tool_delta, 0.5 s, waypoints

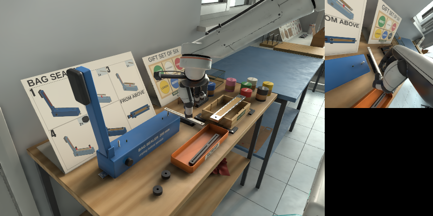R 106 441 757, 10 99 0, 3 -1 100, 11, tips 24 44 155, 25 90 156, 9 61 105, -14 57 93, -31 55 85. Camera 1222, 1 49 87, 100 -2 0

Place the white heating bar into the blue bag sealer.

R517563500504509559501t500500500i500501500m500500500r500500500l500500500
